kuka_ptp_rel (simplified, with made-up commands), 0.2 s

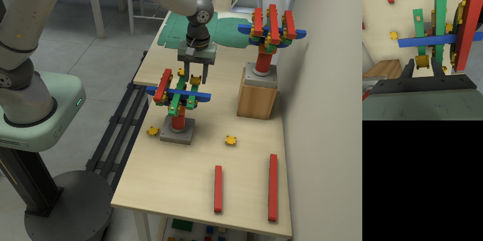R joints -8 30 14 93 -8 58 -67, 556 165 963, 0 0 -100, -100 -1 0, 44. Torso joints 485. Base. Camera 658 -592 1524, -14 70 -70, 98 20 1

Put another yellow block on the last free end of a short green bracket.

PTP_REL {A1 0.44, A2 -0.84, A3 0.25, A4 -2.76, A5 0.36, A6 3.63, A7 -0.73}
